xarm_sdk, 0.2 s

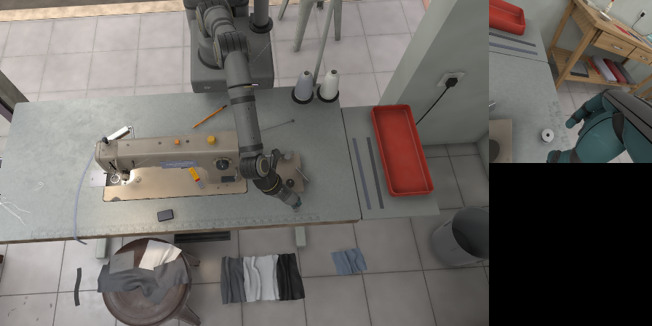R 603 196 839, -20 11 -97, 70 71 -6, 21, tips 13 16 104, 12 63 105, 6 36 62. Base. Camera 993 64 1942, -43 0 -91, 6 100 -2
arm.set_servo_cartesian([603.5, 196.4, 838.6, -176.3, -12.7, 134.5])
arm.set_gripper_position(224)
arm.move_thumb(12.7, 15.7, 104.3)
arm.move_index(12.5, 62.9, 105.3)
arm.move_middle(5.5, 36.2, 62.0)
base.move(0.0, 0.0, 0.0)

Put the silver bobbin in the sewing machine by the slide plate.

arm.set_servo_cartesian([604.4, 207.1, 801.9, -176.2, -12.1, 134.9])
arm.move_thumb(12.8, 15.7, 104.3)
arm.move_index(12.2, 63.2, 105.1)
arm.move_middle(5.5, 36.3, 62.8)
base.move(0.0, -0.1, 0.0)
